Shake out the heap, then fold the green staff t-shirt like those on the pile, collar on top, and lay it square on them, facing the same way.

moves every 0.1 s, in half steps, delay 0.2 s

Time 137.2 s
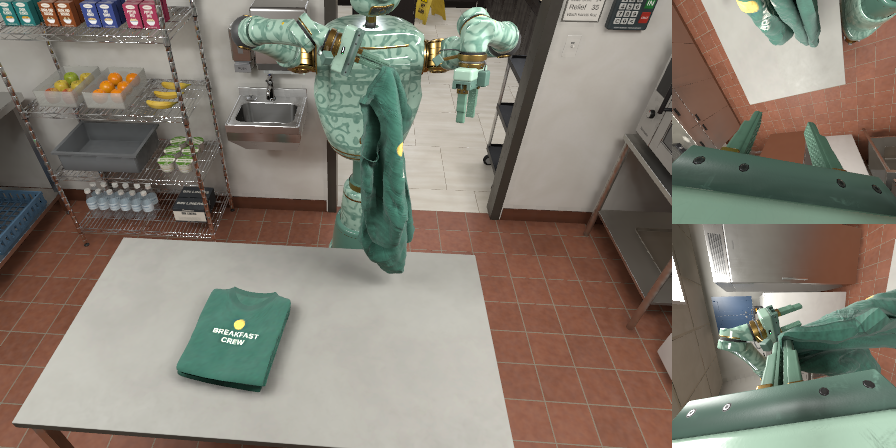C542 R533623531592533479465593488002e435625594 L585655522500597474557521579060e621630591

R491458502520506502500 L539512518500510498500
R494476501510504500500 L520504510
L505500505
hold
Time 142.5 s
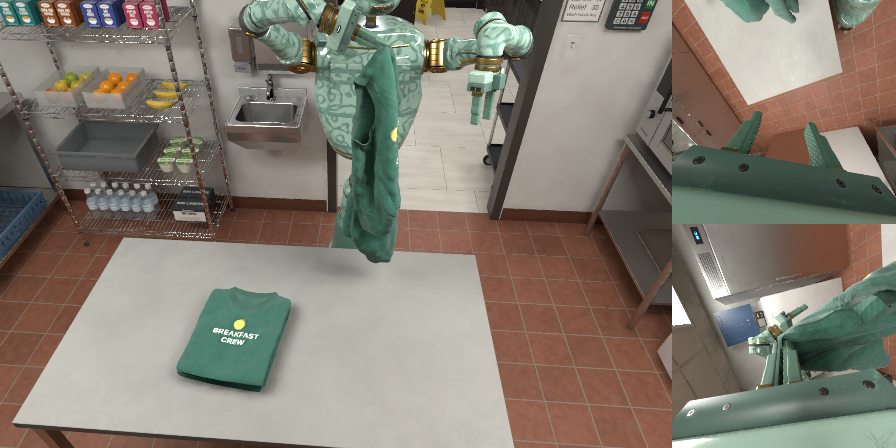C542 R531612531591537480464593508002e441617597 L595659526500597474564520574060e633634596

L500500500498508498500
L500502500496516497500
L498508502493524496500
L500512502491530496497e520532500
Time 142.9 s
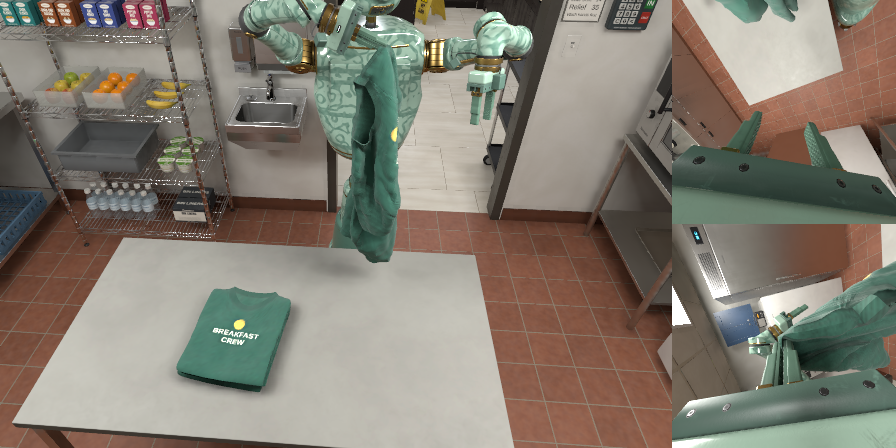C542 R531612531591537480464593508002e441617597 L595659526499596473569520570060e633635596

L500516502491534496500
L499518504490534498500
L497522505490534498500
L496526507491534496500
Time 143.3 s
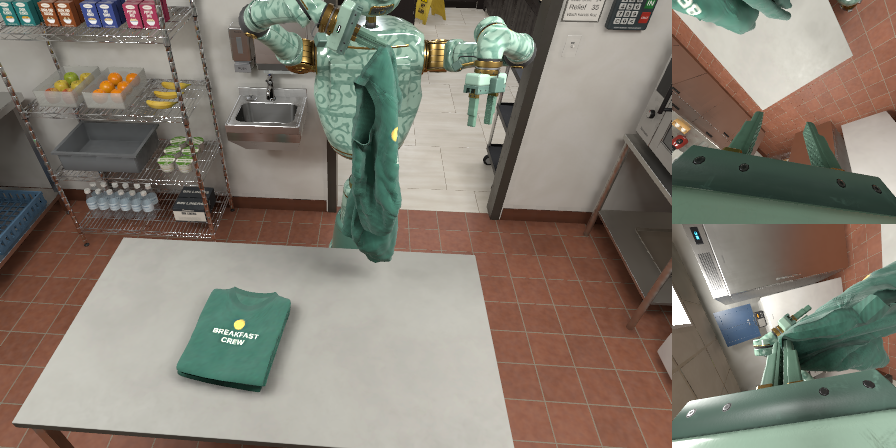C542 R531612531591537480464593508002e441617597 L595662526496595468582522553057e637640596

L496530507491534496500
L496530509491534496500
L496534509491534496500
L496538511491536496497
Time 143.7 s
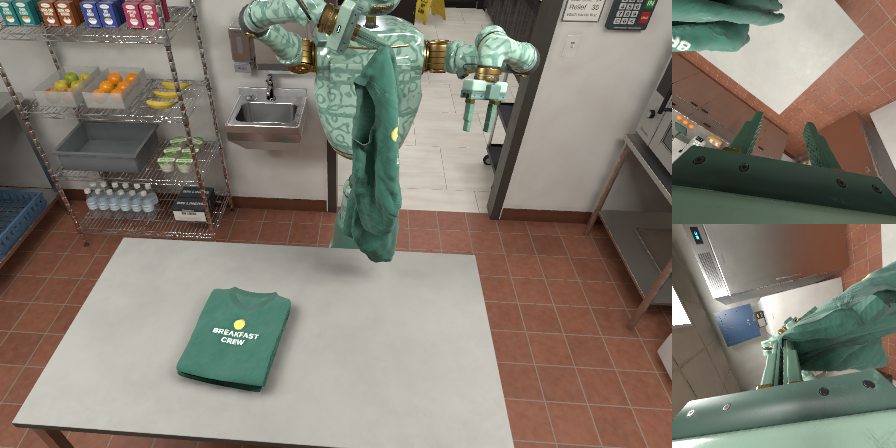C542 R531612531591537480464593508002e441617597 L594669527489592462594522526057e643649598

L495540513491536496497
L495542513491534496500
L495544515491534496500
L495546515490534498500
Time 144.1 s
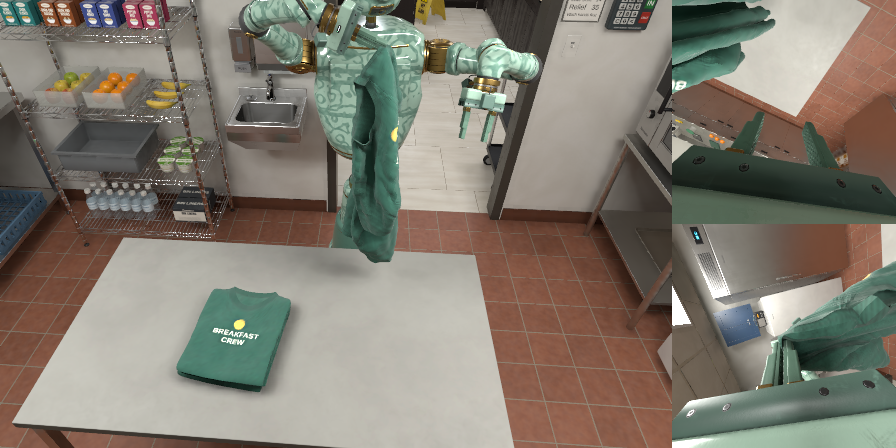C542 R531612531591537480464593508002e441617597 L594676529482590459598520502054e647655601

L497548516490534498500
L496550518491534496500
L494552519489534496500
L494552519491534496497
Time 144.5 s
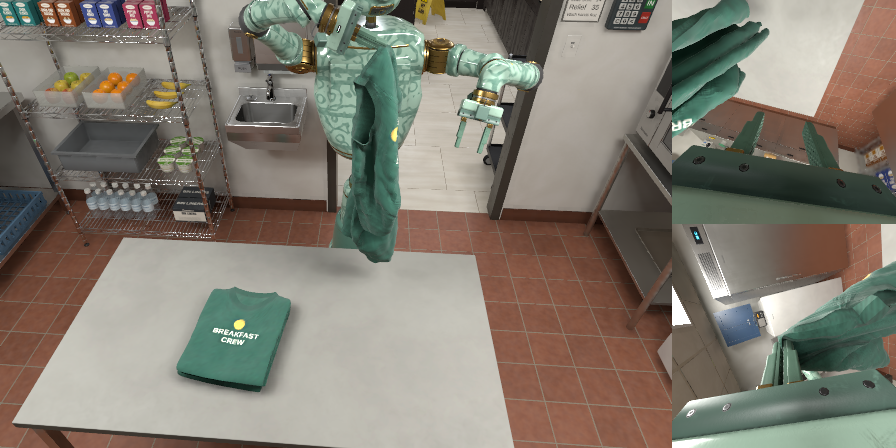C542 R531612531591537480464593508002e441617597 L593686532474587458596517477054e652663605

L494554519491536496497
L494556519491536496500
L494558521491534496500
L495558523491534496500
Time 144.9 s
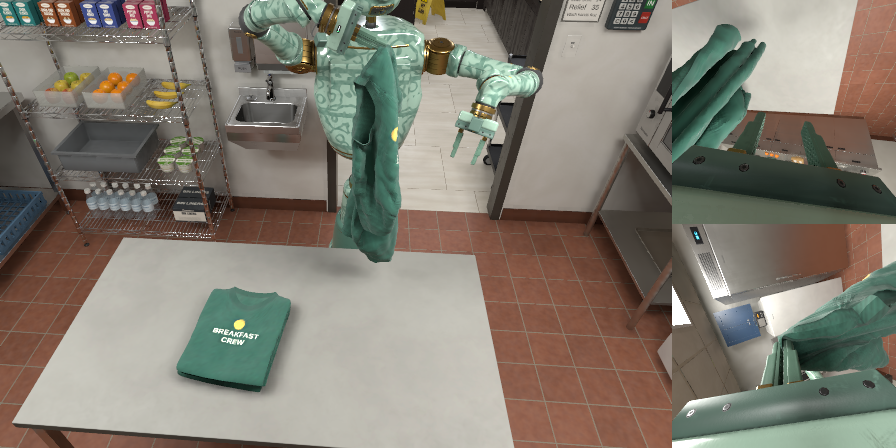C542 R531612531591537480464593508002e441617597 L592698536466585459587511452051e655670611

L495558523491534496500
L493558523490534498500
L493564525490532500500
L490570529489526502500
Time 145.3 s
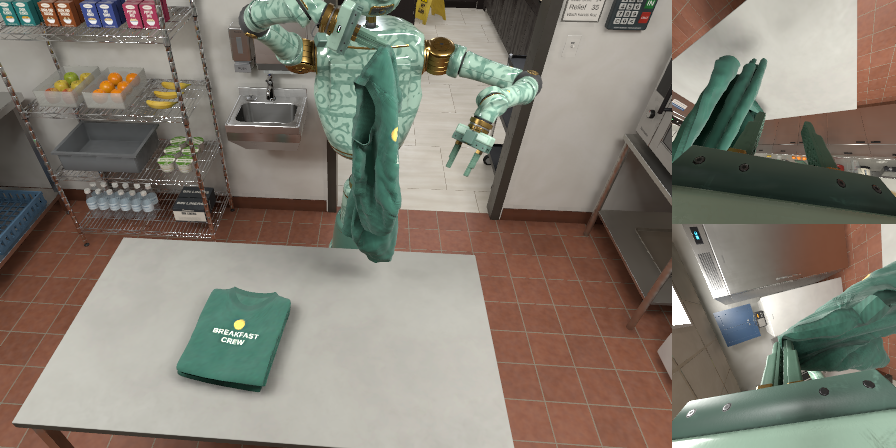C542 R531612531591537480464593508002e441617597 L590712541458583463570504429051e658677618

L481580533488516508500
L472586537489508512500
L468588538489504512500
L463588541491502512500
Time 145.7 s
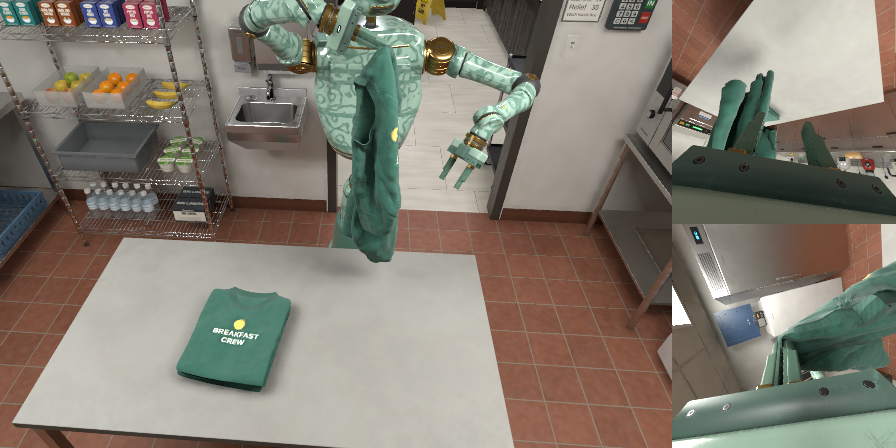C542 R531612531591537480464593508002e441617597 L587727546450579463560501420051e660681622

L461588541491502512500
L459584540492502511500
L459586540494502511500
L461584541494502511500
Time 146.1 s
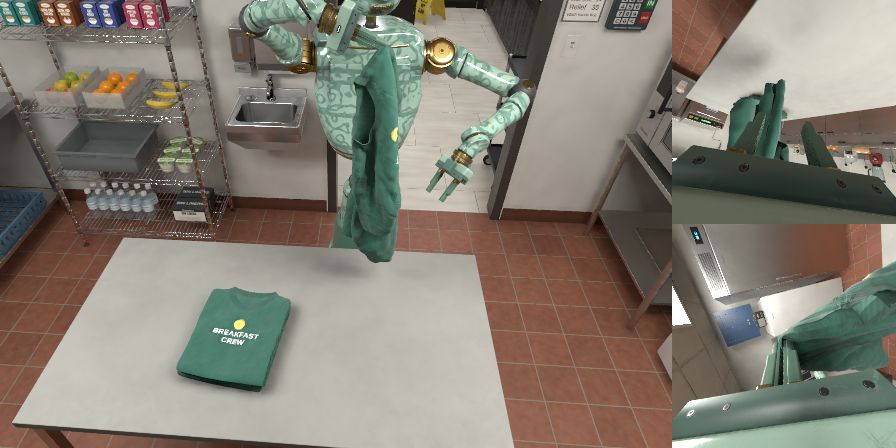C542 R531612531591537480464593508002e441617597 L578748556442571459558500419051e659690628

L466568534494502509500
L477548524495502505500
L489526514
hold
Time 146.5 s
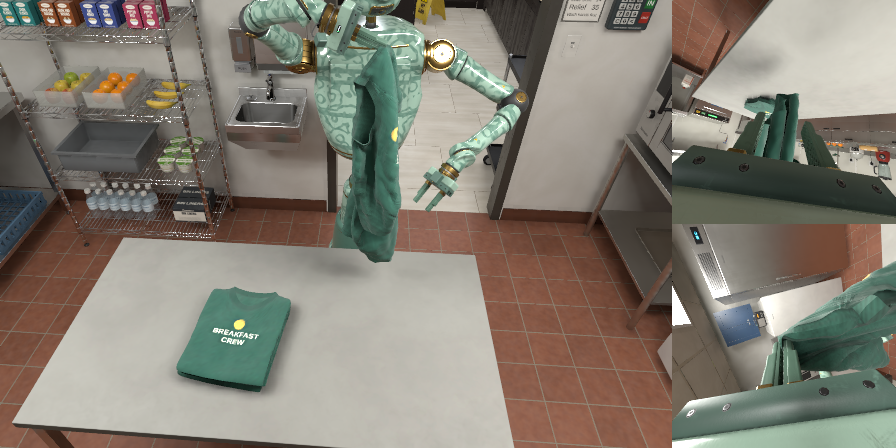C542 R531612531591537480464593508002e441617597 L572762562438565457557501418051e657698630

hold
hold
hold
R500498502500504500500 L496498501500498502503
R500498500500510500500 L493498503500498502509
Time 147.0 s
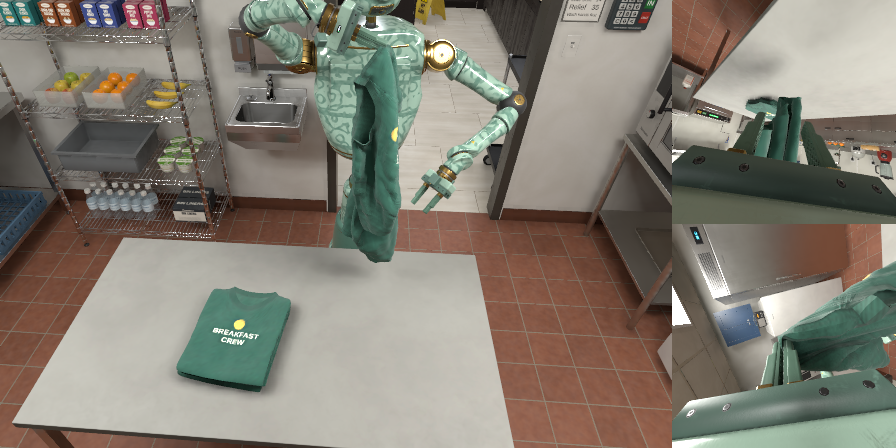C542 R531612531591537480464593508002e441617597 L571764563437565457557500418051e656700631

R500498500500518500500 L489500506498496502500
R500498502500522500500 L485498505497494504507
R500498502500524500500 L484498507497494504500
R500498500500524498500 L484498507497494504506
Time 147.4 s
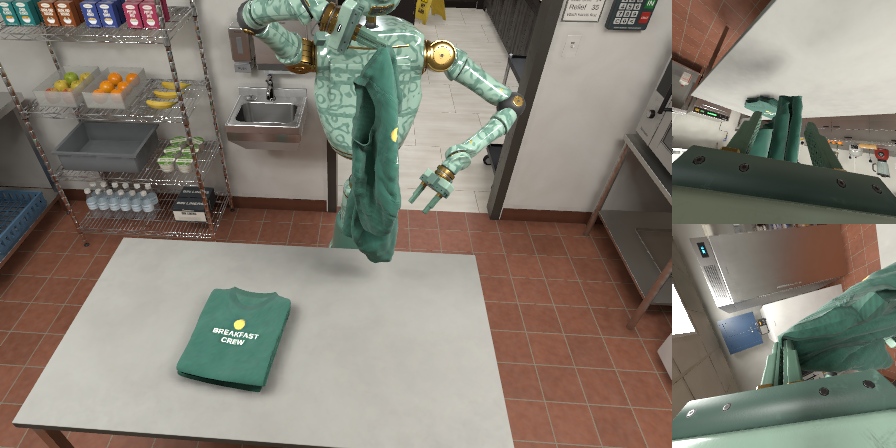C542 R531612530588537470465593512002e439615601 L569764564438563454559500420067e655703633

R500498500500522498500 L484498507497494504500
R500498500500522500500 L484498507497494504507
R500498500502524502500 L484498507498496502500
R500500502502524500500 L484498507498496502507
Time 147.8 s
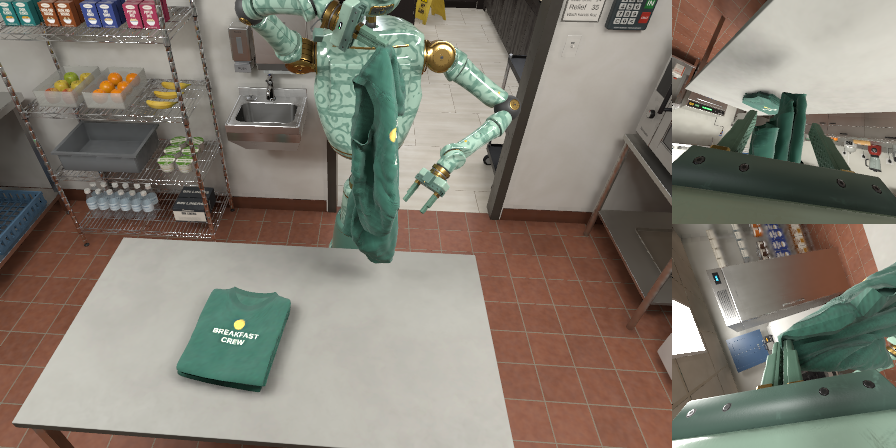C542 R531612530582537456468593517002e438610607 L566764565438561450563500422080e653708636

R500500502500524500500 L485498505497494504500
R500500502500524500500 L484500507497494504503
R500498502500520500500 L489498506498496502500
R500498502500514500500 L493498505498496502500
